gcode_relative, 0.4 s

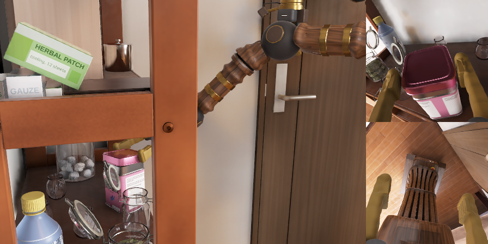R 428 45 333, 0 0 -100, 0 -100 0, 100. L 588 533 128, 10 97 -24, 99 -12 -7, 80. Camera -39 1127 429, 60 -76 -26, -78 -62 0

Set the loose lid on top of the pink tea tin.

T2 G91 G1 X-0.3 Y0.3 Z-7.3 A-4.1 B-3.2 C-0.2 S71.0
